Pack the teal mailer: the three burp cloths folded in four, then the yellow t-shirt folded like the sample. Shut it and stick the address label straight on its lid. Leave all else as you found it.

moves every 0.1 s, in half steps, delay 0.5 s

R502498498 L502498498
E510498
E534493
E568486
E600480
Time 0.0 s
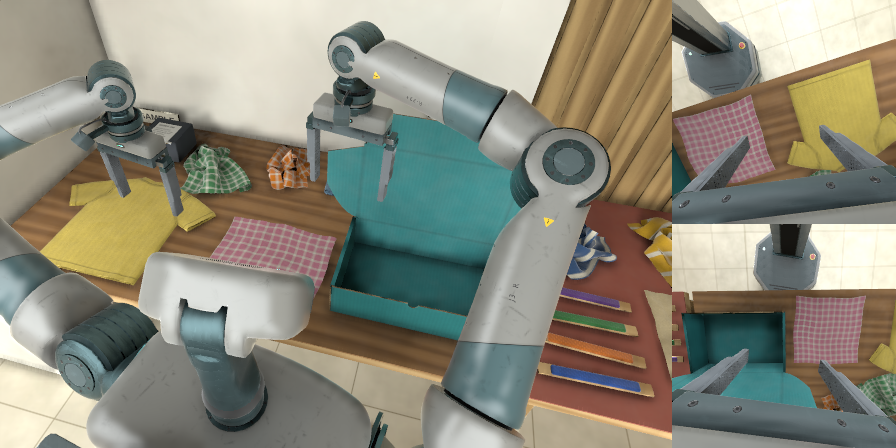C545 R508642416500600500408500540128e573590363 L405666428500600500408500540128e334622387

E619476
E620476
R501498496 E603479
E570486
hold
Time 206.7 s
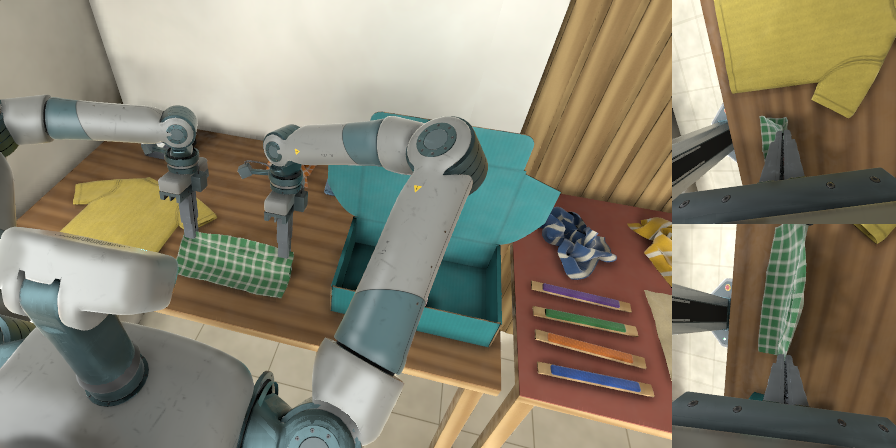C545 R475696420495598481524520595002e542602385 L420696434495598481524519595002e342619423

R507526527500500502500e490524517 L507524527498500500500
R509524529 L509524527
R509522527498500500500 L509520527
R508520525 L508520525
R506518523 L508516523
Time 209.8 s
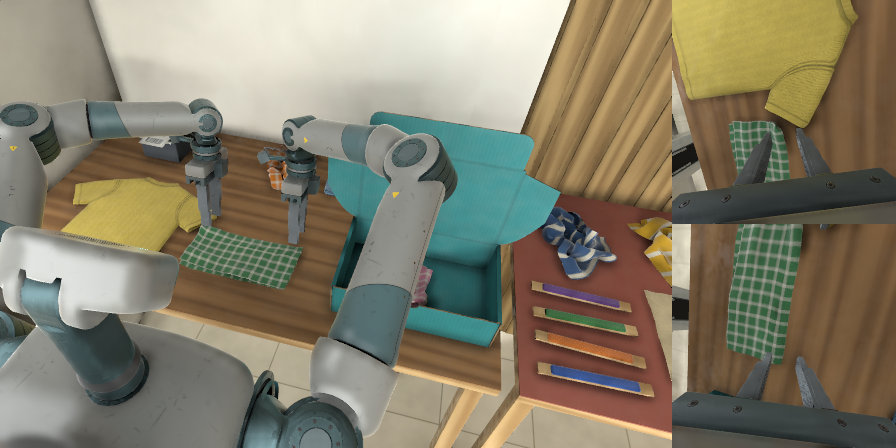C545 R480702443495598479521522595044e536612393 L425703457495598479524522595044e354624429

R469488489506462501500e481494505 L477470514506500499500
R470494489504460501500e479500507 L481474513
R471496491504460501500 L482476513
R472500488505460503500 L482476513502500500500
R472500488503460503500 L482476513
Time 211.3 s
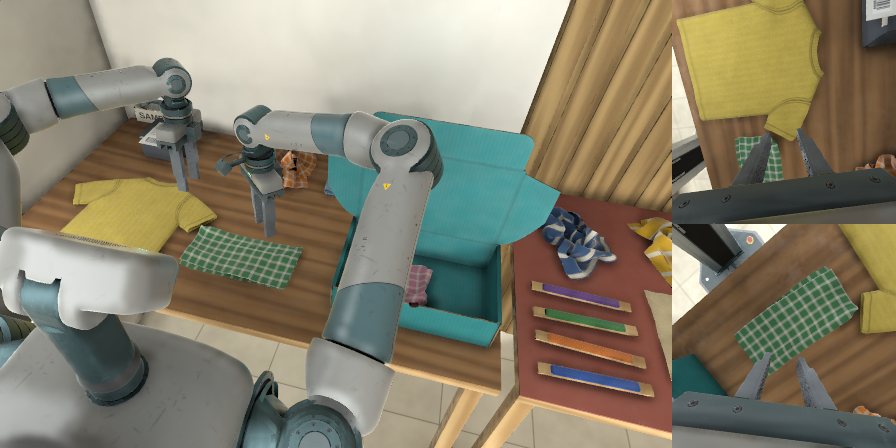C545 R461693437500600494445505583047e529607393 L411684467498599489524511597047e344617423

R477500489504460501500 L489488507
R477502491502460501500 L491488506504500501500
R479502491502460501500 L493490504
R481502490502460501500 L493492504504500499500e500494498
R482502492505460503500 L493494504
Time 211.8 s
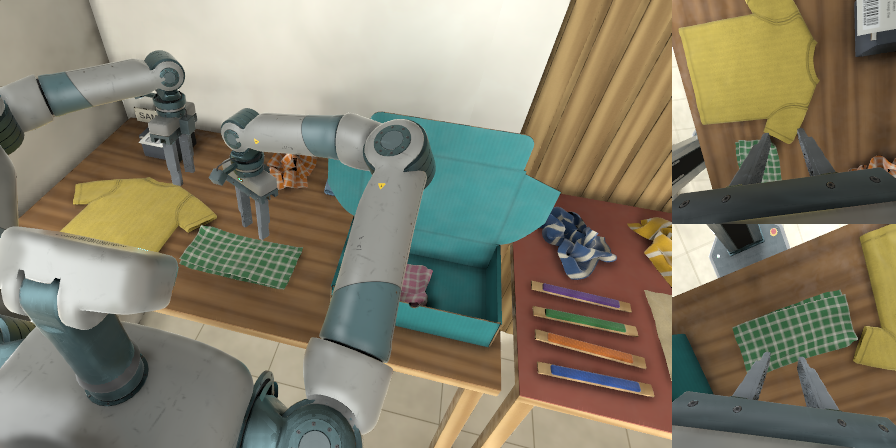C545 R456693436500600496423503564050e526608394 L408681470498600491524509597050e343616423

R482502492505462503500 L495494503
R486502493502472501500
hold
hold
hold
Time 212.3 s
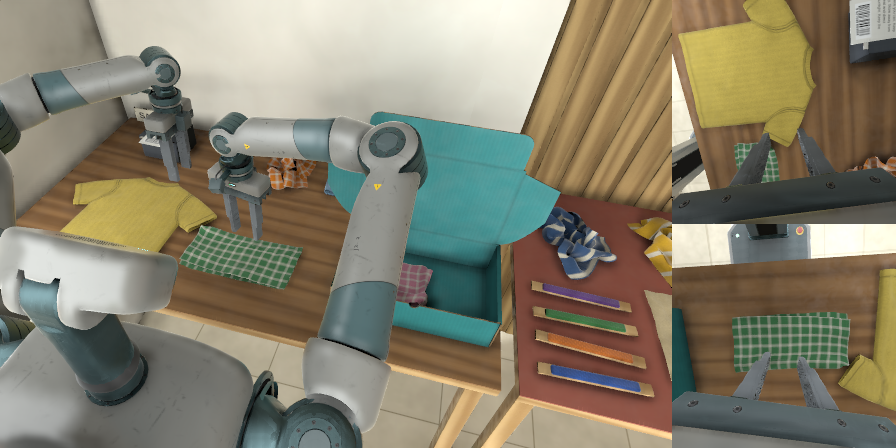C545 R451694434500600498408501538050e525611396 L406679472498600493524507597050e342615422

hold
hold
hold
hold
hold
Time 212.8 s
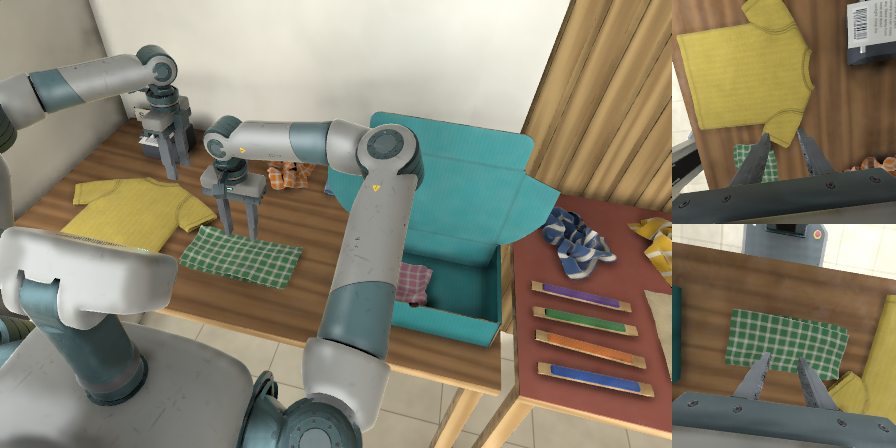C545 R449695433500600500403500524050e524612396 L406679472498600494524506597050e341615422

R498520490500502500500e495506503
R494540485500504500500
R492552483502506500500
R492550485502506500500 L501496498
R496544491
R498536492
R501528496
R501522496
hold
R501506498
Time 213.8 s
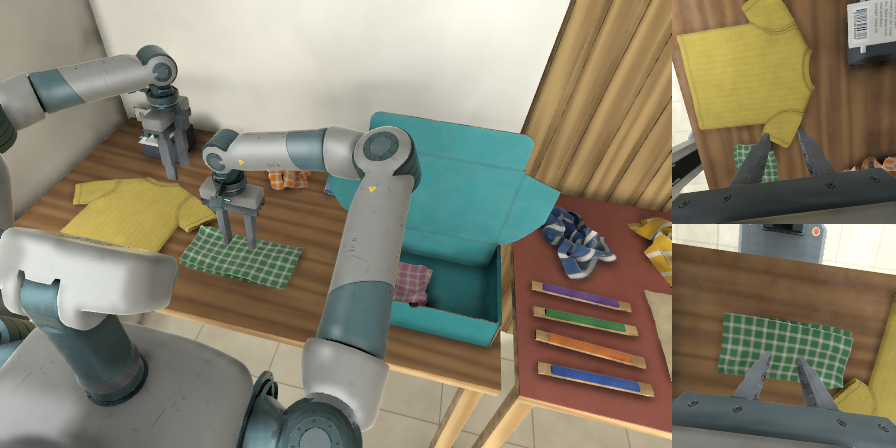C545 R447703431500600500404500527050e523615398 L406679472498600494524506597050e341615422

hold
hold
hold
hold
hold
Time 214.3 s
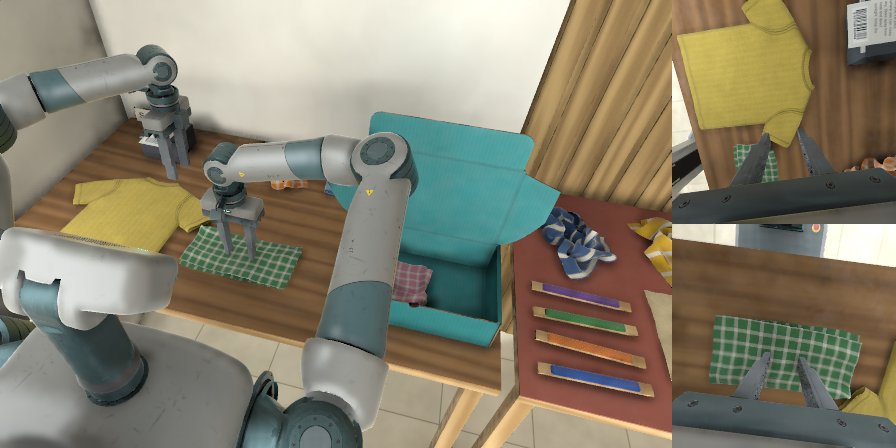C545 R447709431500600500404500527050e523617399 L406679472499600494524506597050e341615422

hold
R501496498
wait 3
R502500500
R502512500
R501524498
R501526498
R501520498
R501516498
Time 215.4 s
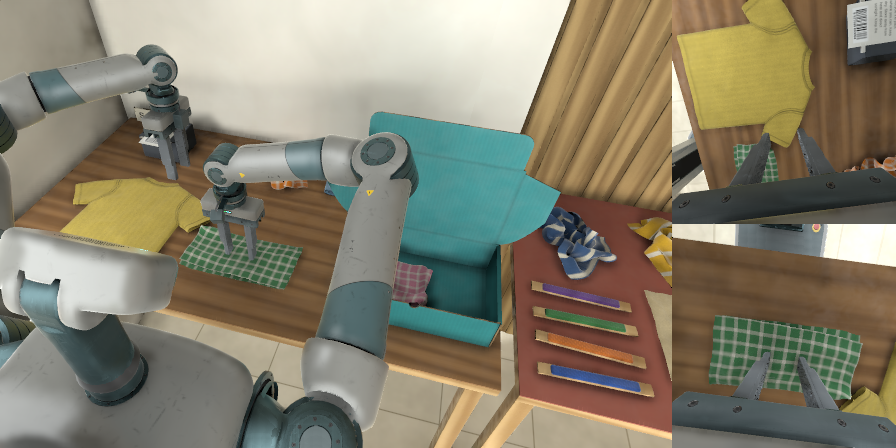C545 R447708431500600500404500527050e523617399 L406679472499600494524506597050e341615422

R501514498
R501512498
R501510498498500500493
R501508498
L501498498
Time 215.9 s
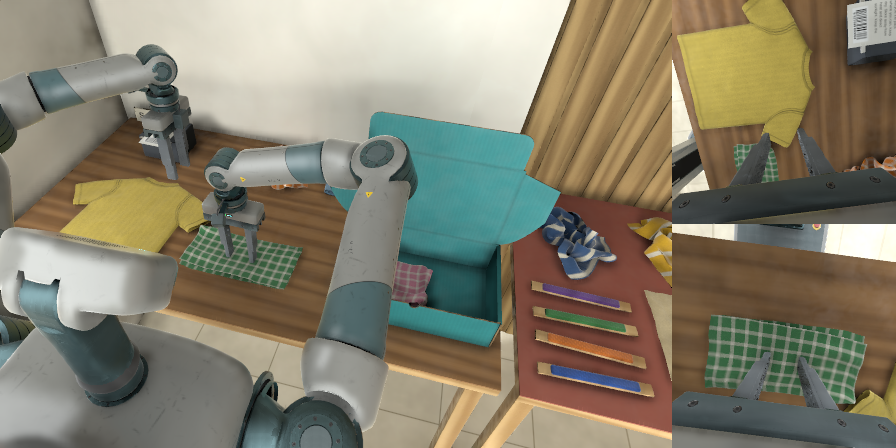C545 R447711431500600501404500527050e523619400 L406679472499600494524506597050e341615422

hold
R501508498500500500493
hold
R501506498500500500497
hold
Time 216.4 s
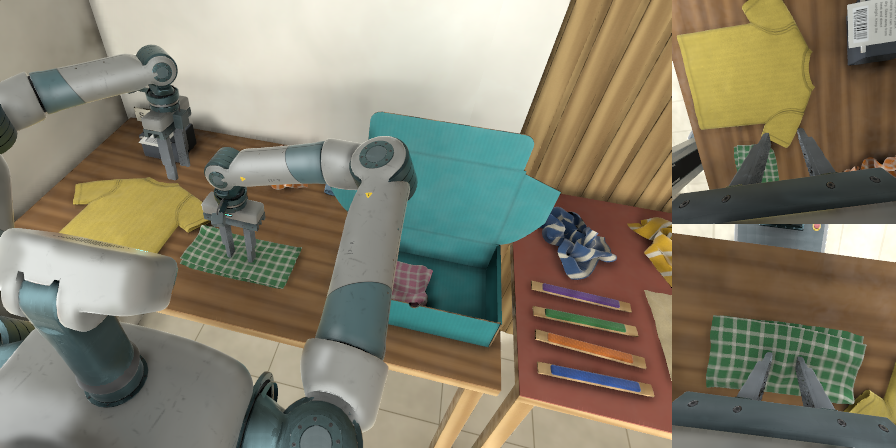C545 R447711431500600500404500527043e523620400 L406679472498600494524506597050e342615422

R501508496500500500494
hold
R503508495500500500493
hold
R503506497500500500492
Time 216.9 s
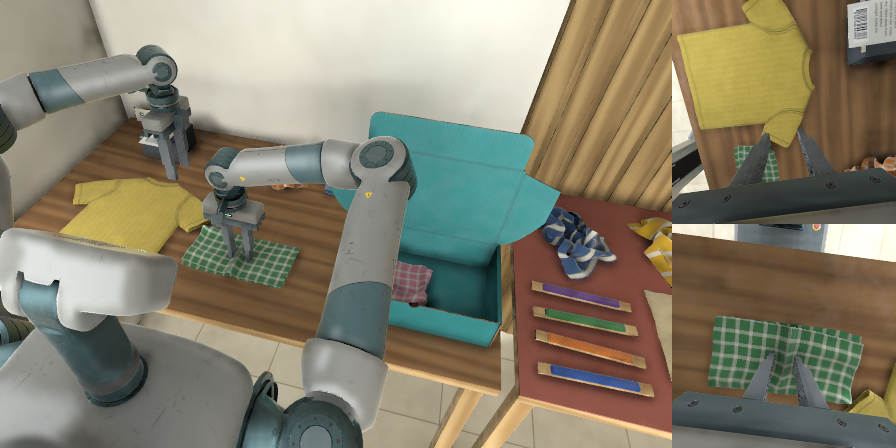C545 R447711431500600500404500527034e522620400 L406679472499600494524506597050e341615422

hold
R501508498500500500494
hold
R501508496500500500495
hold
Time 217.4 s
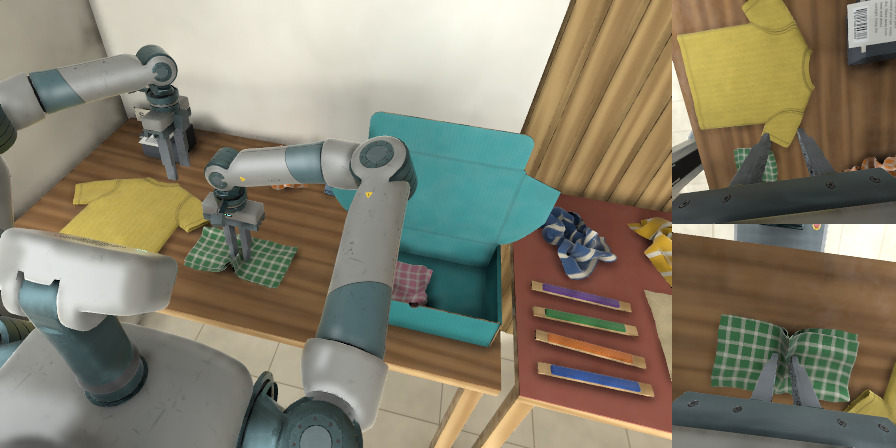C545 R447711431500600500404500527014e523619400 L406679472499600494524506597050e341615422

hold
hold
hold
hold
R503492495
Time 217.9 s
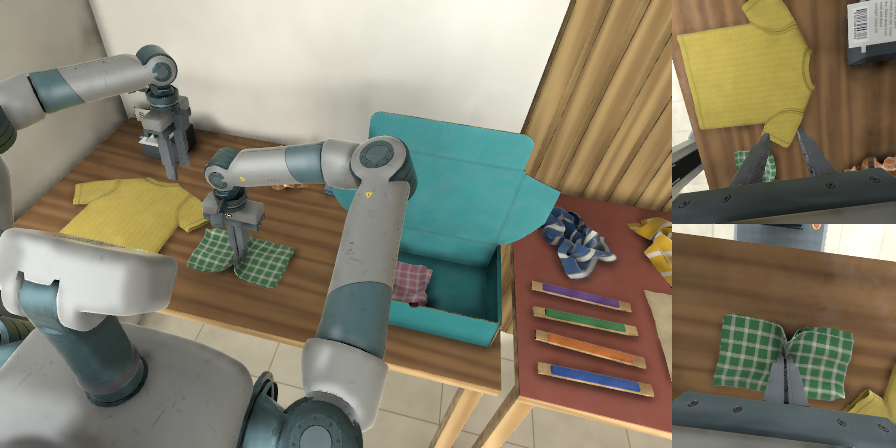C545 R447711431500600501404500527002e523619400 L406679472499600494524506597050e341615422

R503476495498500500500
R503460495
R501448496
R501444496
R503442495
R503438497
R503432497e501466487
R505422497e500458484
R505414497
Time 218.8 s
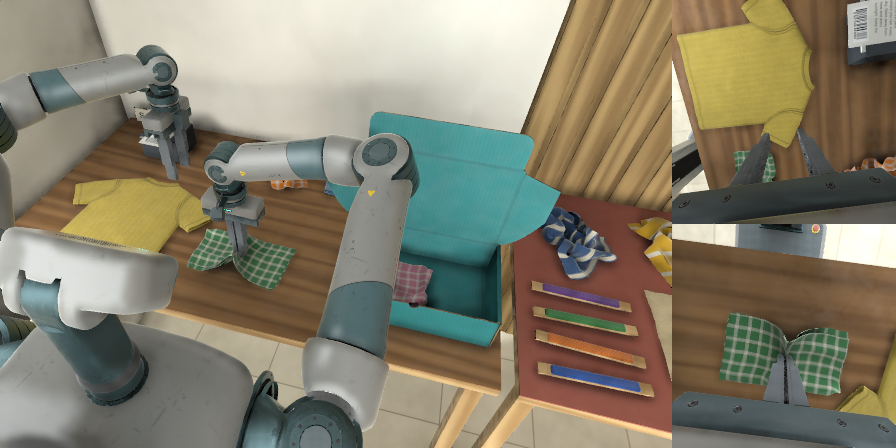C545 R447705431500600500404500527002e523616398 L406679472498600494524506597050e341615422

R507410496
R507410496
R510414498
R514420497 L501498498502498500500
R523428492 L501498498504494499500
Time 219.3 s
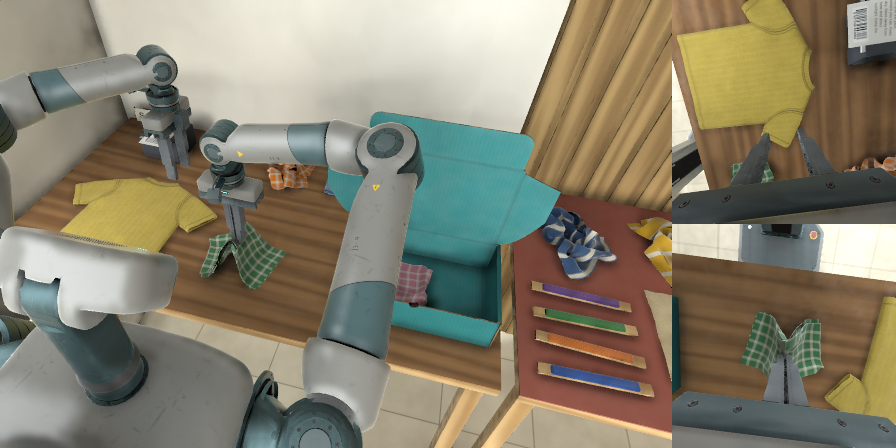C545 R448691430500600500404500527002e524608395 L406679472499600494524506597050e341615422

R534434489 L504496499506490501500
R556438484500498500500e538474472 L507494502508486500500
R575440479e557476463 L509494504508486500500
R593444475e572480458 L512494507508486498500
R602450473e581488453 L512494507508486498500
